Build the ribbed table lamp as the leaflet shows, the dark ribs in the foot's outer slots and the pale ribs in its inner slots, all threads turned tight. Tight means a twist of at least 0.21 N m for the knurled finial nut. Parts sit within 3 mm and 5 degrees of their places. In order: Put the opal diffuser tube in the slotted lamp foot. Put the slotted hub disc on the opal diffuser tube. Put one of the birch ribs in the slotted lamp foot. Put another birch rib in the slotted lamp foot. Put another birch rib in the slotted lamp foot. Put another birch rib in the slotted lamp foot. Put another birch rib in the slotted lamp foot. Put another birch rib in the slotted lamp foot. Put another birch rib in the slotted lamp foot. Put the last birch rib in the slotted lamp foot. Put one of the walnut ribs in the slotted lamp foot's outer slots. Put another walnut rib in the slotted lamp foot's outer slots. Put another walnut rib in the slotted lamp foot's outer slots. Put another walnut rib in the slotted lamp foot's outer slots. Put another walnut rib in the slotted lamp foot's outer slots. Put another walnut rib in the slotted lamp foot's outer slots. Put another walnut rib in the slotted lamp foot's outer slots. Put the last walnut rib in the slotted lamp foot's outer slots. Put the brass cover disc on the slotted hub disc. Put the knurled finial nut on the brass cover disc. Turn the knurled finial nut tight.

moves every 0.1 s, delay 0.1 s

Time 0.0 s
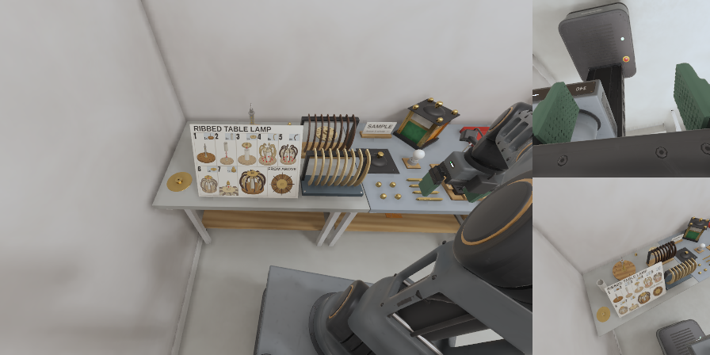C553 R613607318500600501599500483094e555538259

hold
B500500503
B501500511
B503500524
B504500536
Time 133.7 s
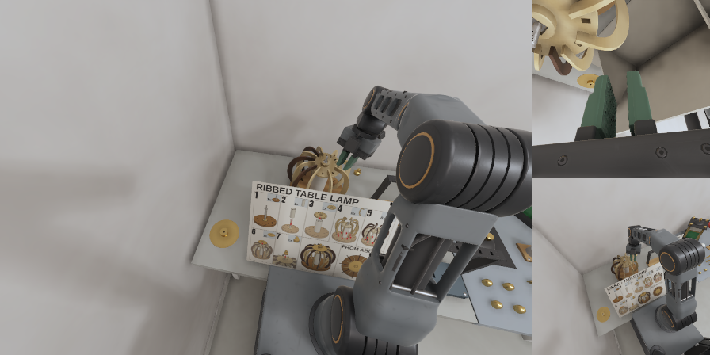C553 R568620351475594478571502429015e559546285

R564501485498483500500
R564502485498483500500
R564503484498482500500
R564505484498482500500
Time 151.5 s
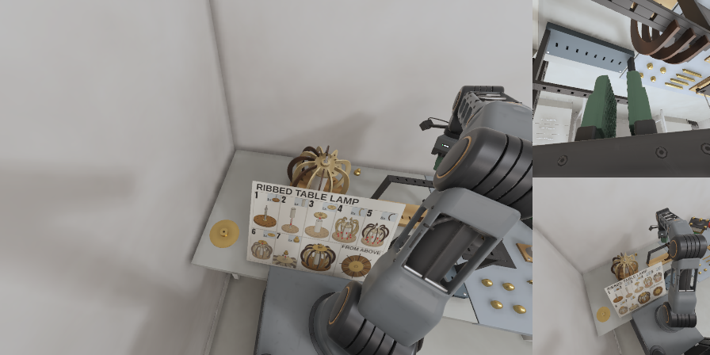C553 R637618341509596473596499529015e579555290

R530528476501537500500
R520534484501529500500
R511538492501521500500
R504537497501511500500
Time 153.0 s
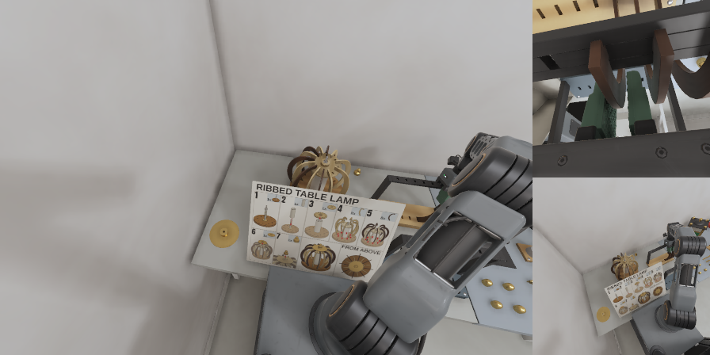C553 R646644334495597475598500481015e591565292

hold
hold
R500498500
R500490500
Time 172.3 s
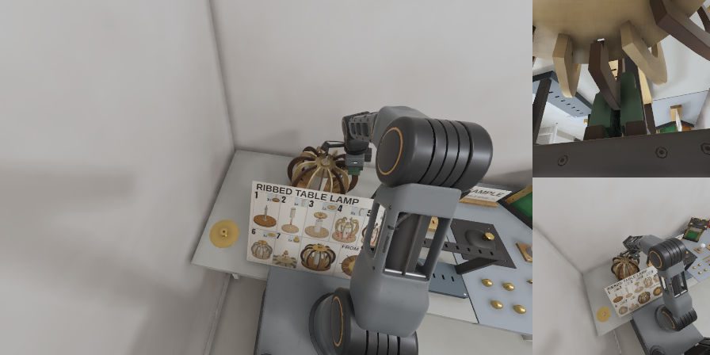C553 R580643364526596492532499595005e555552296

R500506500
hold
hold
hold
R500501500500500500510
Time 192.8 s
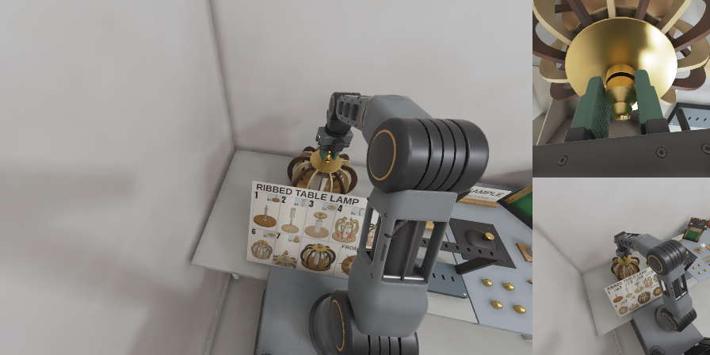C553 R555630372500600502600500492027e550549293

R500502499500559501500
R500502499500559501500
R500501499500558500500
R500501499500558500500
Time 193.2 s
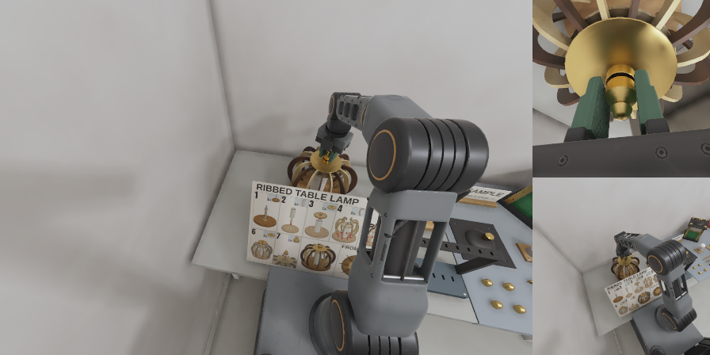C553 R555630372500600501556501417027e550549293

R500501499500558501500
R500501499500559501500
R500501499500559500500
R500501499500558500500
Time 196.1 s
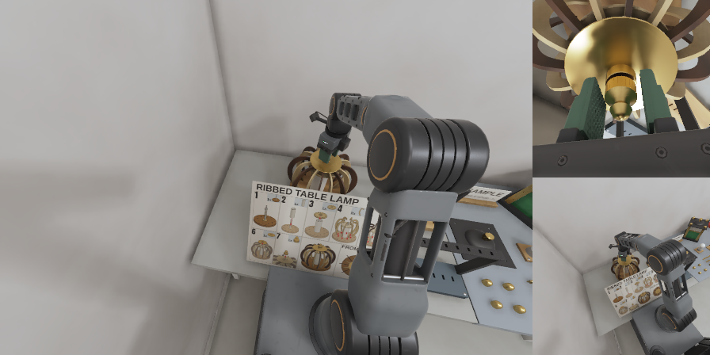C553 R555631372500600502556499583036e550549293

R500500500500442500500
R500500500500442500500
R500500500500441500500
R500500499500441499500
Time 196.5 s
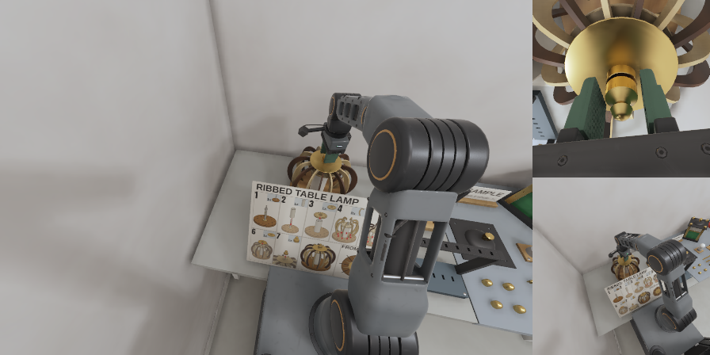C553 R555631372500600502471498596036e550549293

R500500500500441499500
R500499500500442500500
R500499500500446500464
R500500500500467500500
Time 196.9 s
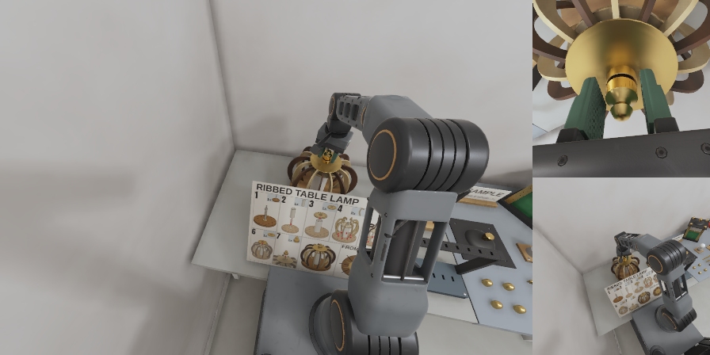C553 R555630372500600502408499540036e550549293

R500500500500488500500
hold
hold
hold
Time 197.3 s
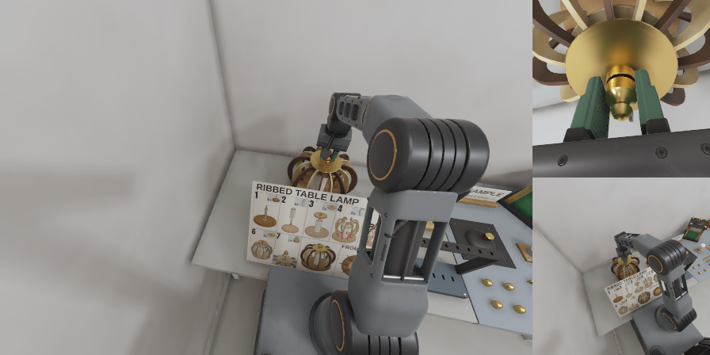C553 R555630372500600502404499529028e550549293

R500500500500505500500
R500500500500525500500
R500500500500547500500
R500500500500557500500
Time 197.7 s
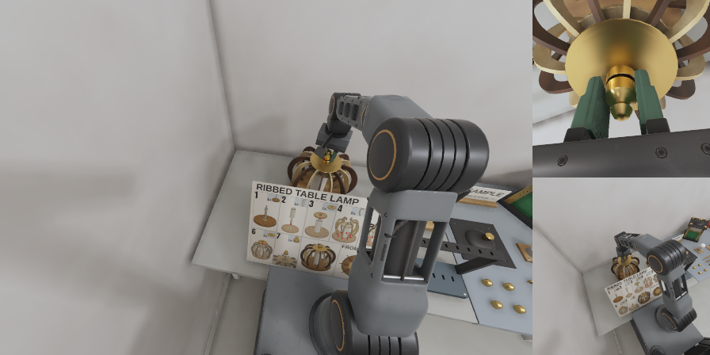C553 R555630372500600501415499553027e550549293

R500500500500558500500
R500500500500558500500
R501500500500559500500
R501500499500559500500
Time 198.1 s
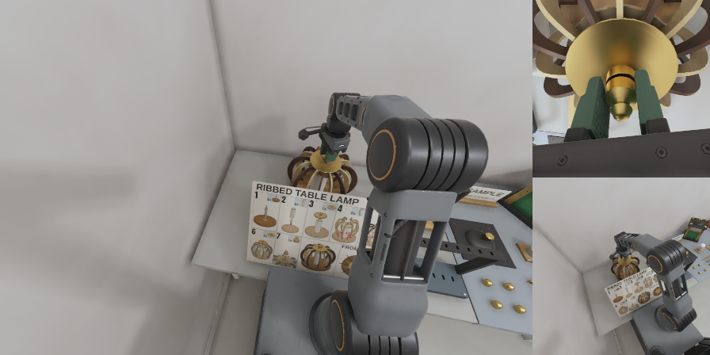C553 R555630372500600501499499600027e550549293

R501500499500559500500
R501500499500558500500
R500500499501558500500
R500500499501558500500
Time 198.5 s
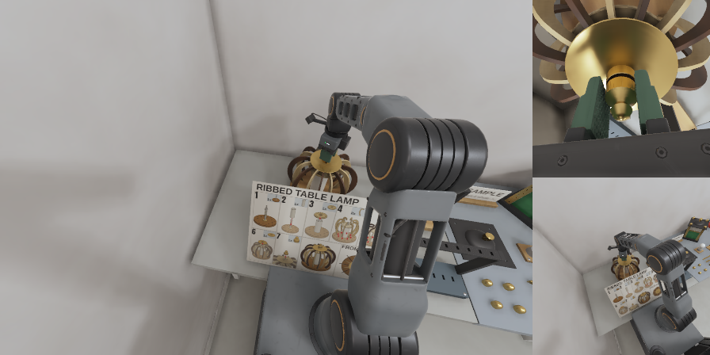C553 R555630372500600501569499572027e550549293

R500500499500559500500
R500500499500559500500
R500500499500558500500
R500500499500559501500
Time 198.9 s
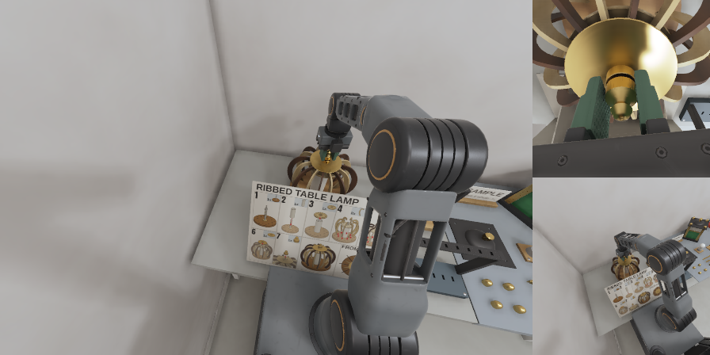C553 R555631372500600501600500491027e550549293

R500500499500559501500
R500500499500559500500
R500500499500558500500
R500500499501558500500
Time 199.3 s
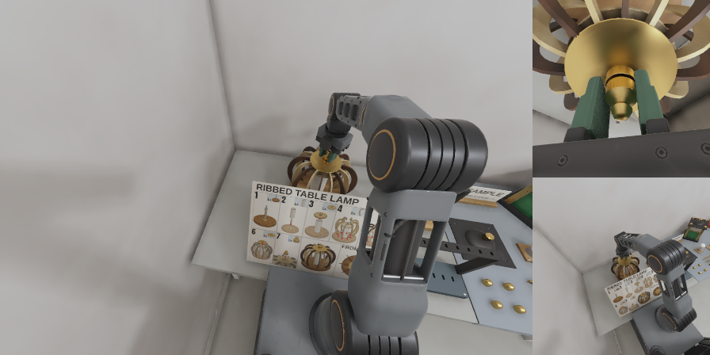C553 R555631372500600501547501412027e550549293

R500500499501559500500
R500500499500559501500
R500500499500559501500
R500500499501558500500
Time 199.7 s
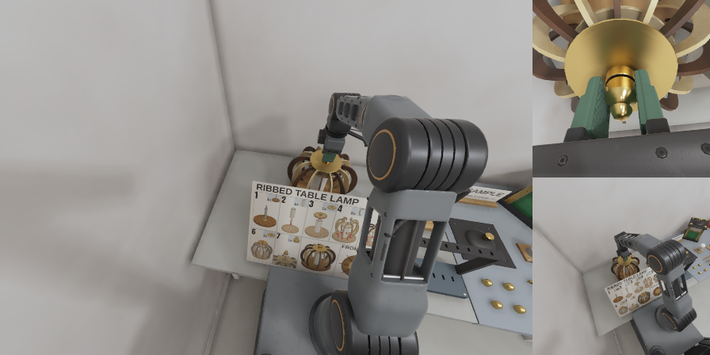C553 R555631372500600501460501408027e550549293

R500500500500554500510
R500500500500534500509
R500500500501512500500
hold
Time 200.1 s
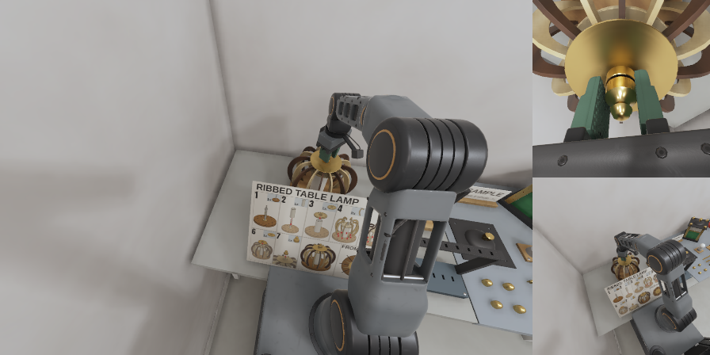C553 R555631372500600501420501441028e550549293

R500500500500500500500
hold
hold
hold
R500500500500475500500
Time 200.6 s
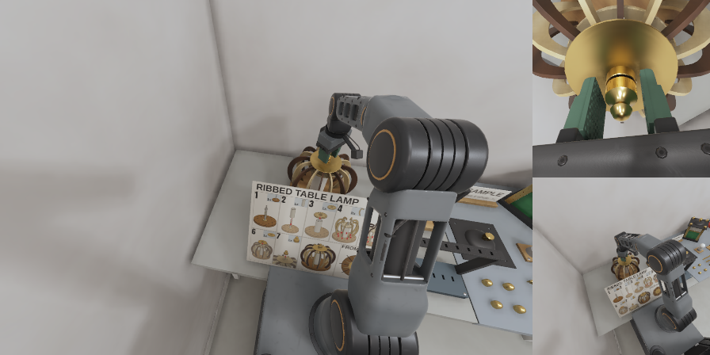C553 R555631372500600501420501441036e550549293

R500500500500450500500
R500500500500442500500
R500500500500442500500
R500500500500442500500
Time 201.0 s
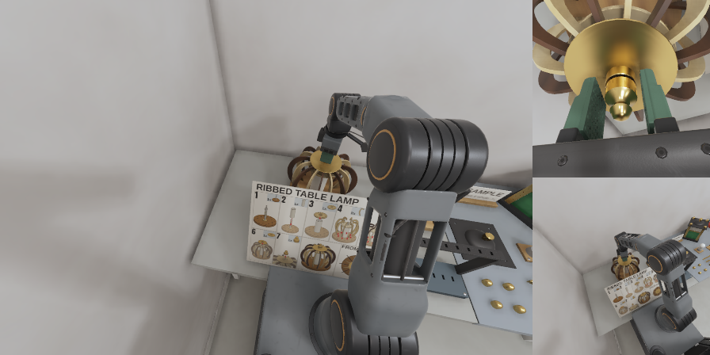C553 R555631372500600501466501406036e550549293

R500500500500441500500
R500500500500441499500
R500500500500442499500
R500500500500442500500
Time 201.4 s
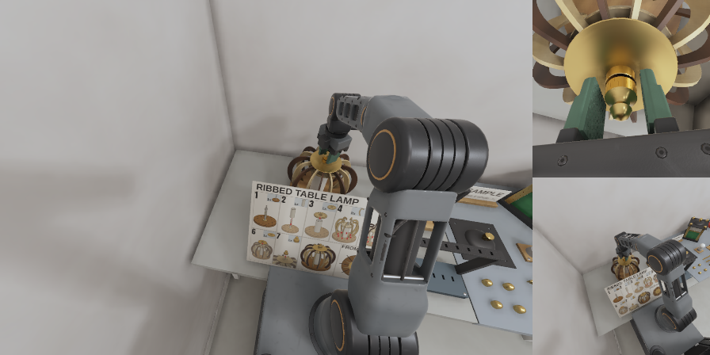C553 R555631372500600502561501421036e550549293

R500500500500442500500
R501500500500442500500
R500499500499441500500
R500500500499441499500
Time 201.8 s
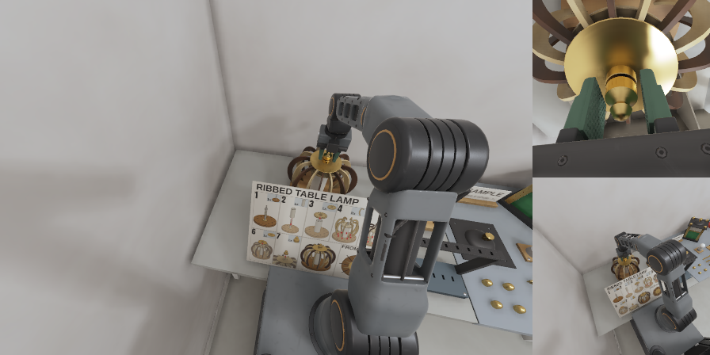C553 R555631372500600502600500497036e550549293

R500500500500441499500
R500500499500442500500
R500500500500441500500
R500500500500441500500
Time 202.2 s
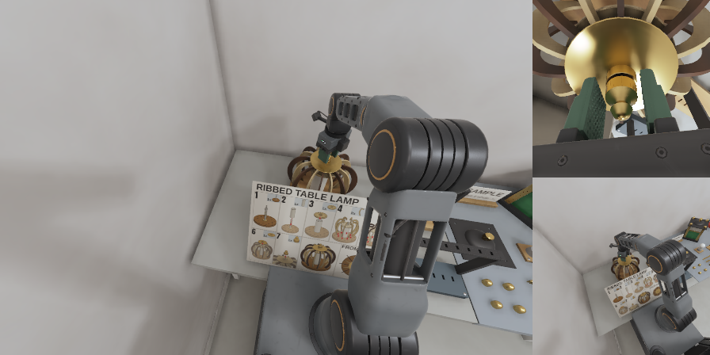C553 R555631372500600501573499568036e550549293

R500500500500442500500
R500500500500442500500
R500500500500441500500
R500500500500442500500
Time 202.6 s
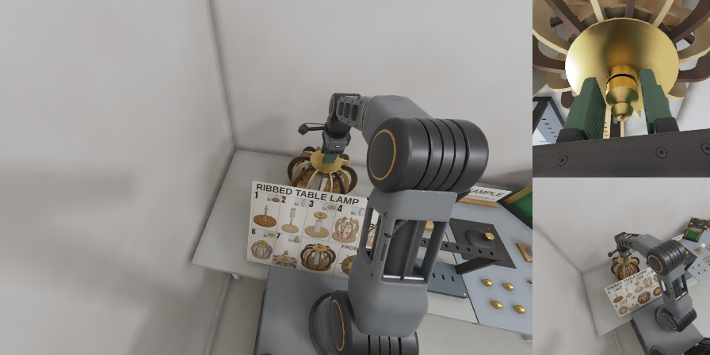C553 R555631372500600501482499598036e550549293

R500500500500441500500
R500500500500442499500
R500500500500446499464
R500500500500466500500
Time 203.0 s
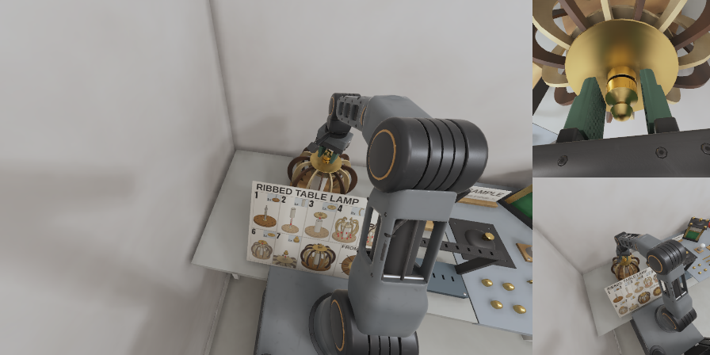C553 R555631372500600501412500548036e550549293

hold
hold
R500499500500500500500
hold
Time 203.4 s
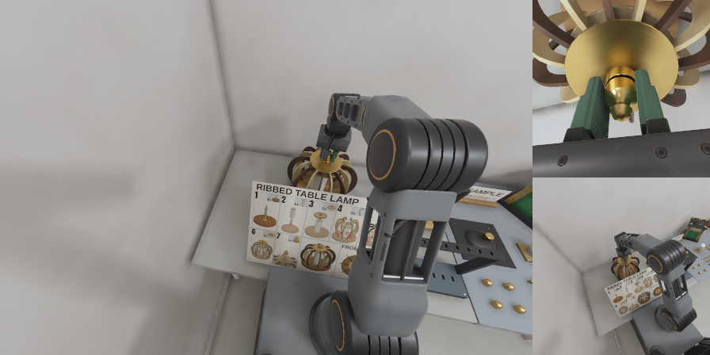C553 R555631372500600501405500530027e550549293

R500499500500504500500
R500500500500525500500
R500500500500547500500
R500500500500556500500
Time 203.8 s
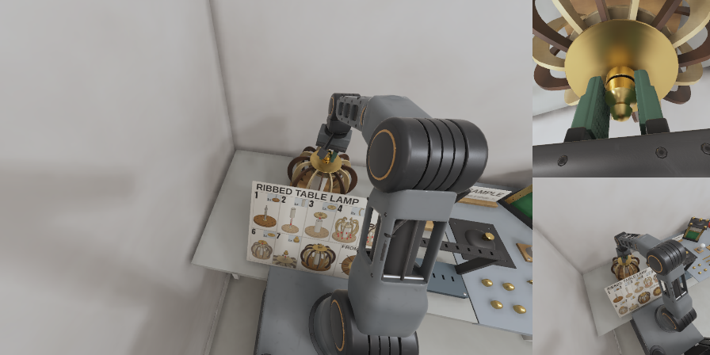C553 R555631372500600501415499553027e550549293

R500500500500558500500
R501500500500559500500
R501500500501559500500
R501500500501559500500
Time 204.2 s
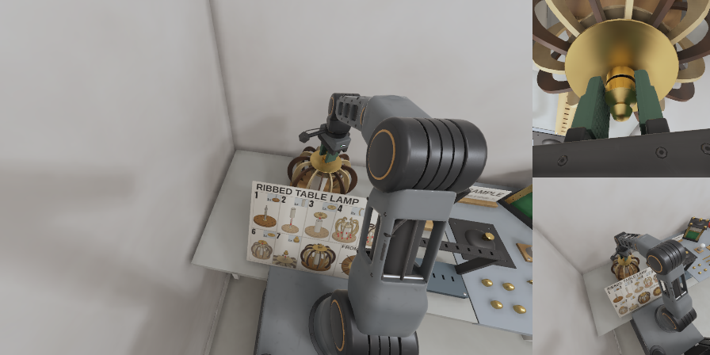C553 R555631372500600501488499599027e550549293

R500500499500559500500
R500500499500559500500
R500500499501558500500
R500500499501558500500
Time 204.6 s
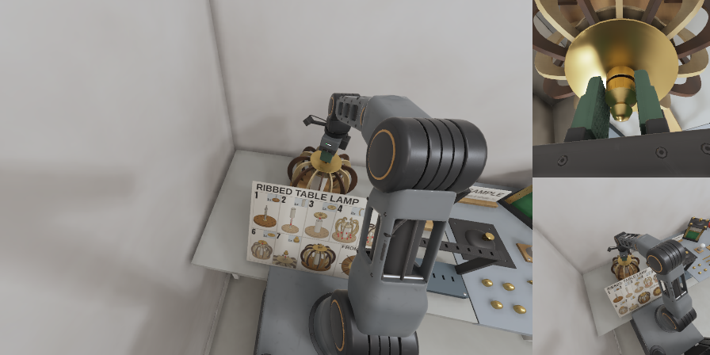C553 R555631372500600501570499572027e550549293

R500500499500559500500
R500500499500559501500
R500500499500559501500
R500500499500558500500
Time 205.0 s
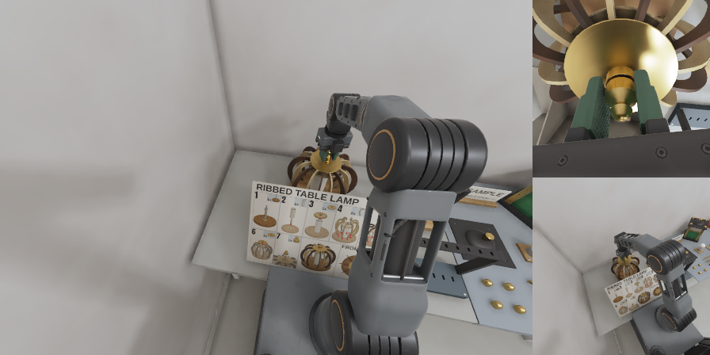C553 R555631372500600501600500502027e550549293

R500500499500559500500
R500500499500559501500
R500500499500558501500
R500500499500558500500
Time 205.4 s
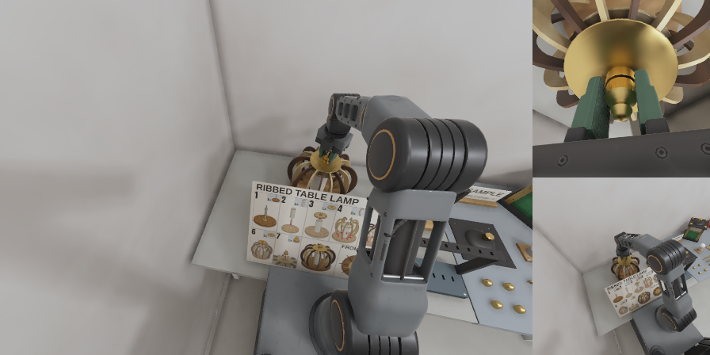C553 R555631372500600501556501417027e550549293

R500500499500559500500
R500500499500559500500
R500500499501559500500
R500500499501558500500
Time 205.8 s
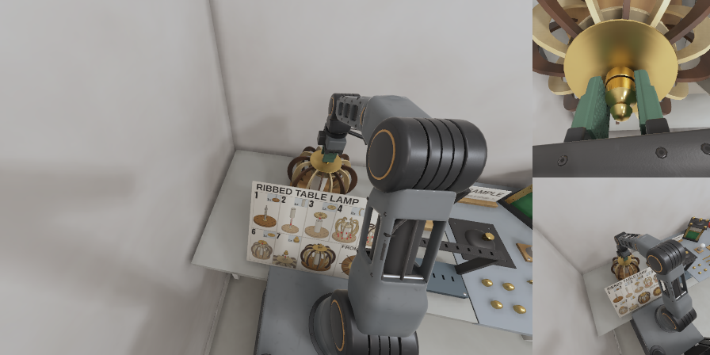C553 R555631372500600501470501404027e550549293

R500500500501554500510
R500500500500534500509
R500500500500512500500
hold
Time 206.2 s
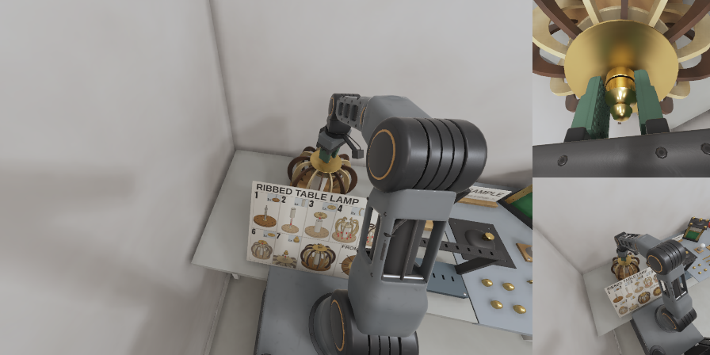C553 R555631372500600501420501440027e550549293

hold
hold
hold
hold
R500500500500475500500
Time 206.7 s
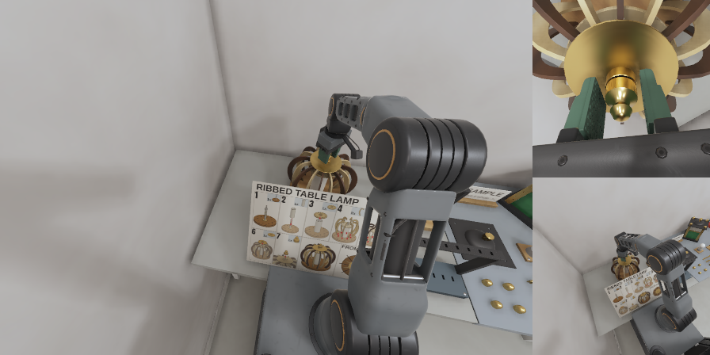C553 R555631372500600501420501441036e550549293

R500500500500450500500
R500499500500442500500
R500499500500442500500
R500500500500441500500
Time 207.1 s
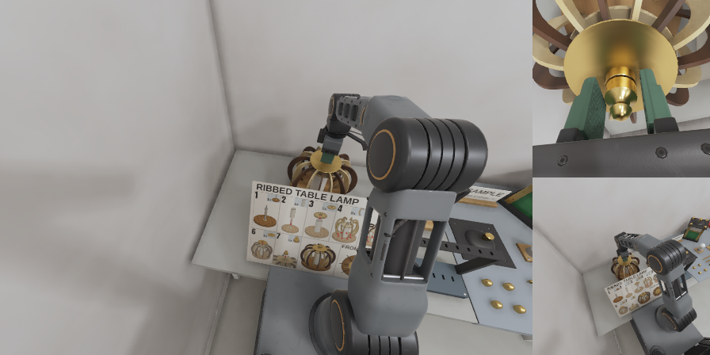C553 R555631372500600501477501403036e550549293

R500500500500442500500
R500500500500442500500
R500500500500441500500
R500500500500442500500
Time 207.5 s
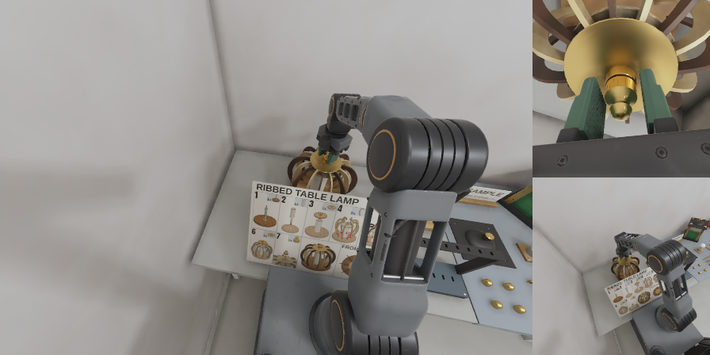C553 R555631372500600502569501428036e550549293

R500500500500442499500
R500500500500441499500
R500500500499441500500
R501500500499442500500
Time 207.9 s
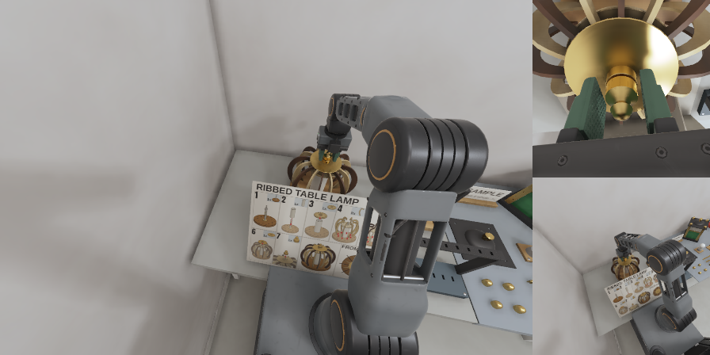C553 R555631372500600501600500509036e550549293

R501500500500442500500
R500500500500442500500
R500500500500442500500
R500500500500441500500
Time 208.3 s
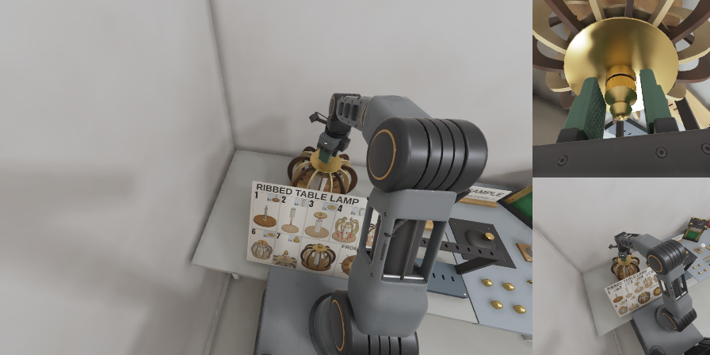C553 R555631372500600501565499576036e550549293

R500500499500441500500
R500500500500442500500
R500500500501442500500
R500500500501442500500
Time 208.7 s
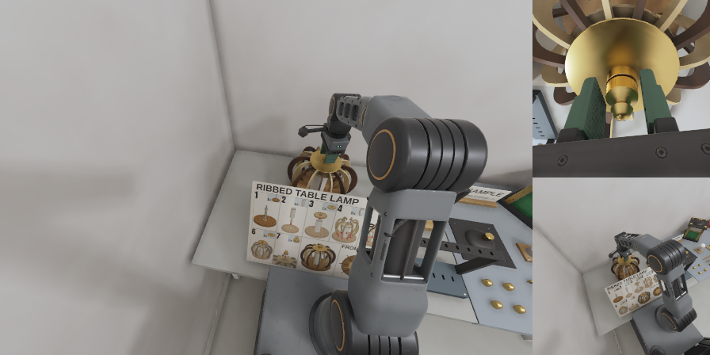C553 R555631372499600501471499596036e550549293

R500500500500441499500
R500500500500442499500
R500500500500446500464
R500499500500466500500
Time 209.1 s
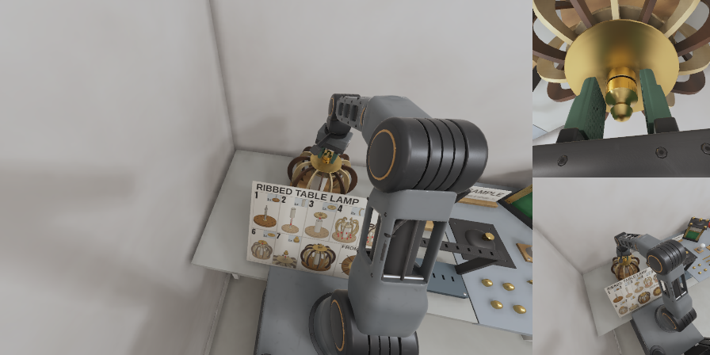C553 R555631372500600501408499540036e550549293

hold
R500500500500498500500
R500500500500500500500
hold
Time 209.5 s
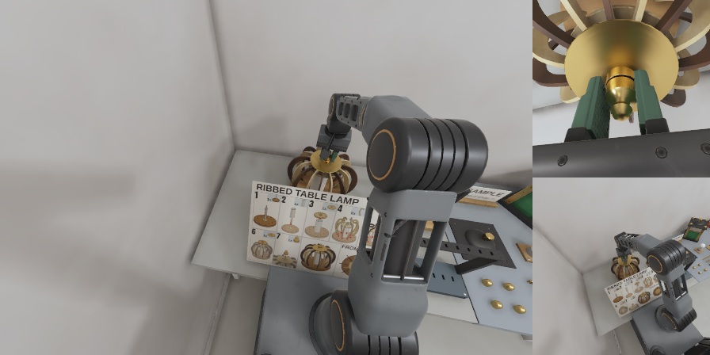C553 R555631372500600501404500530027e550549293

R500500500500505500500
R500500500500525500500
R500500500500546500500
R500500500500556500500
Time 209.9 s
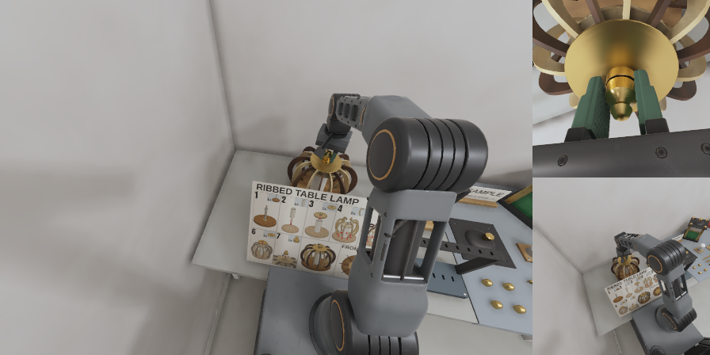C553 R555631372500600501415499553027e550549293

R500500500500559500500
R500500500500559500500
R500500500500559501500
R501500500501558500500
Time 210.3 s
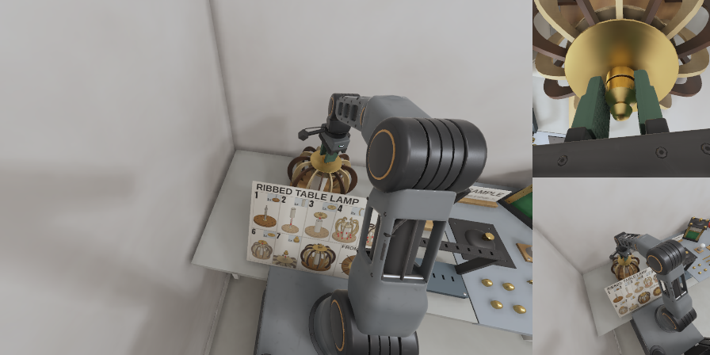C553 R555631372500600501499499600027e550549293

R501500499501558500500
R501500499500558500500
R500500499500559500500
R500500499500559500500
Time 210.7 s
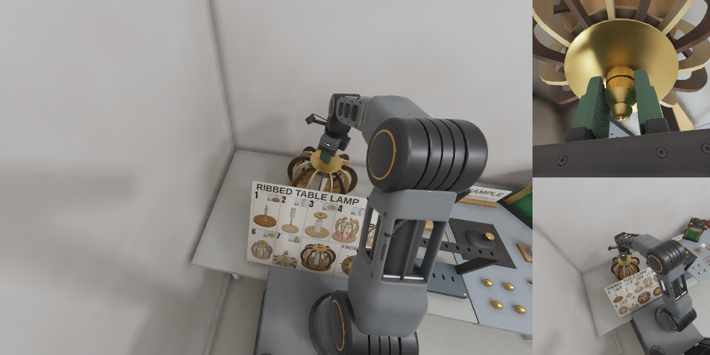C553 R555631372500600501569499572027e550549293

R500500499500559500500
R500500499500559500500
R500500499500558500500
R500500499500558500500
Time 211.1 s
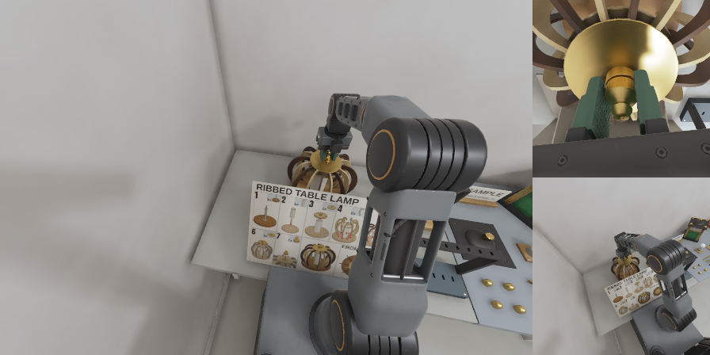C553 R555631372500600501598500480027e550549293

R500500499500559500500
R500500499501559500500
R500500499501558500500
R500500499501558501500
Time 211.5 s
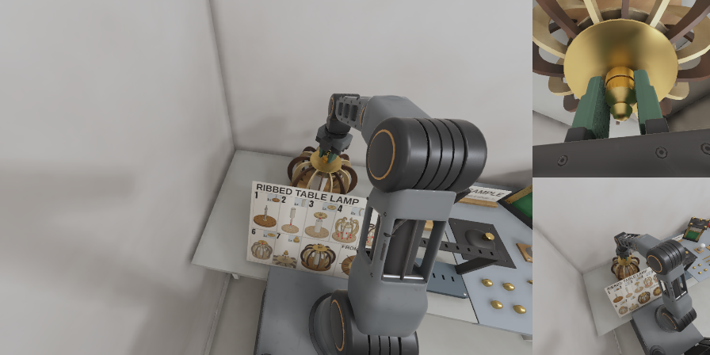C553 R555631372501600501556501417027e550549293

R500500499501559501500
R500500499501559501500
R500500499500559500500
R500500499500559500500
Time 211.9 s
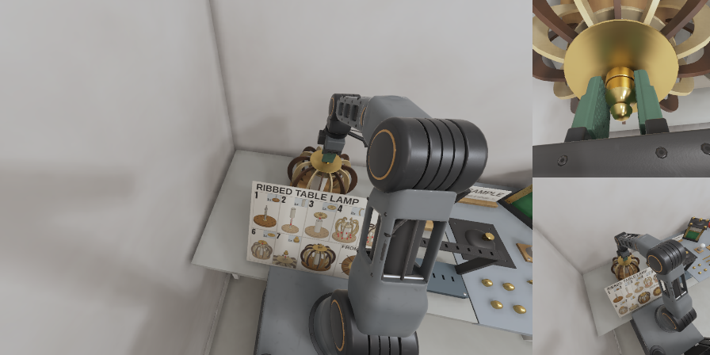C553 R555631372500600501461501408027e550549293

R500500500500555500510
R500500500500534500500
R500500500500512500500
hold
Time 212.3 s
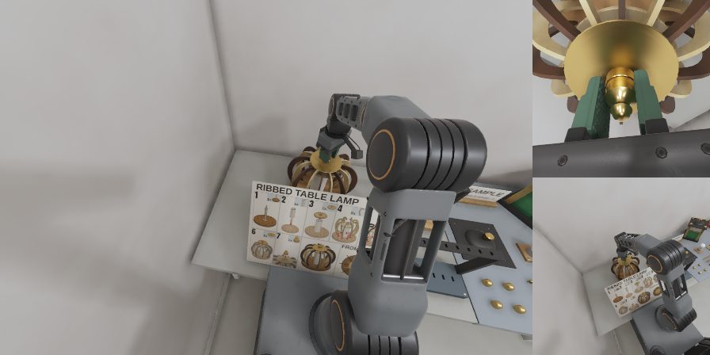C553 R555631372500600501419501441027e550549293

hold
hold
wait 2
R500500500500475500500
R500500500500450500500
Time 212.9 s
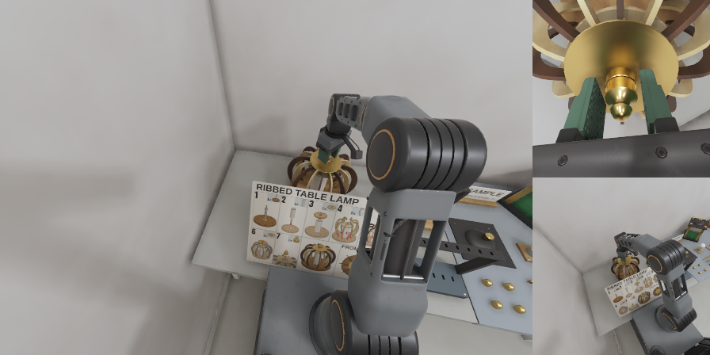C553 R555631372500600501422501437037e550549293

R500500500500442500500
R500500500500442500500
R500500500500441500500
R500500500500441500500
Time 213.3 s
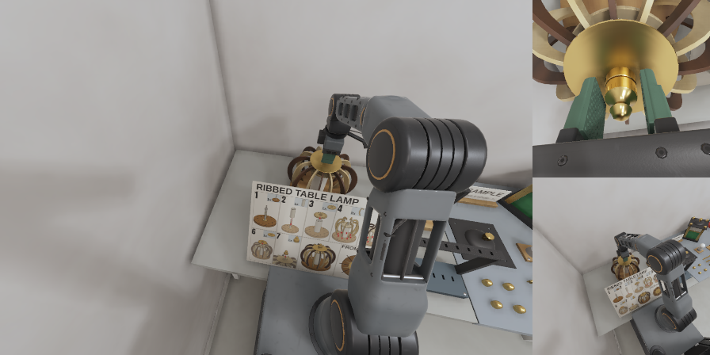C553 R555631372500600501499501400037e550549293

R500500500500442500500
R500500500500441500500
R500500500500441500500
R500500500500442500500
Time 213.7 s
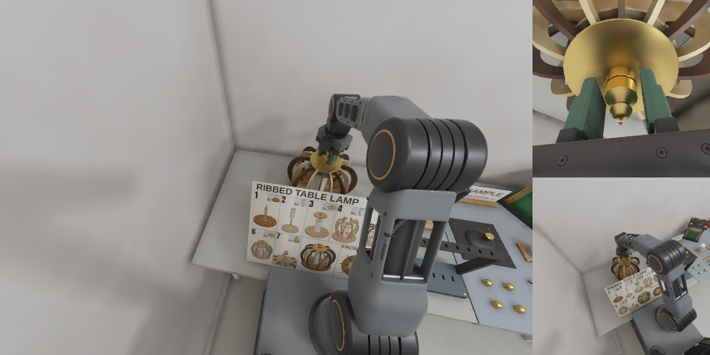C553 R555631372500600501570501428037e550549293

R501500500500442499500
R501500500500442499500
R500500500500441500500
R500500500500441500500
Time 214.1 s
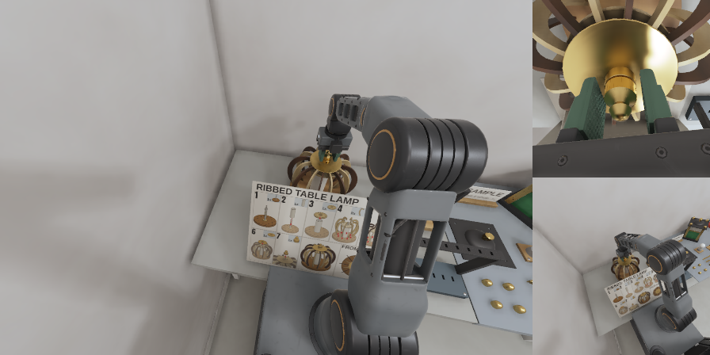C553 R555631372500600502598500519037e550549293

R500500500500441500500
R500500499500442499500
R500500500500442499500
R500499500500441500500
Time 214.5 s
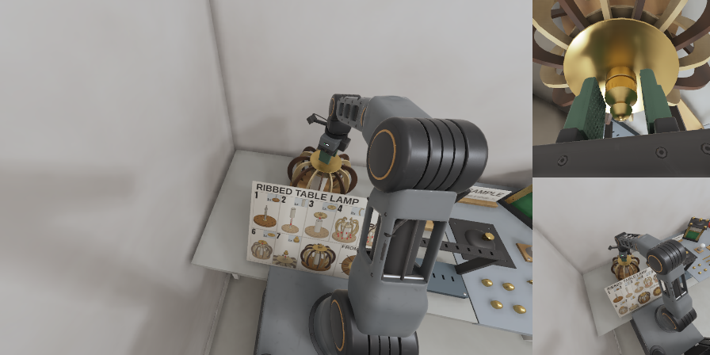C553 R555631372500600502546499589037e550549293

R500500500500442500500
R500500500500442499500
R500500500500441499500
R500500500500441500500
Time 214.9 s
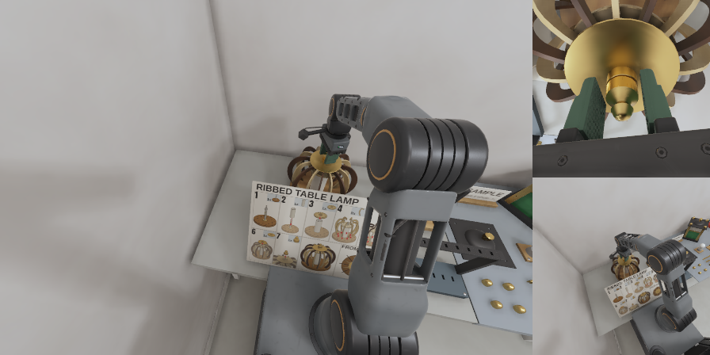C553 R555631372500600502460499592037e550549293

R500500500500442500500
R500500500500446500464
R500500500500466500500
hold
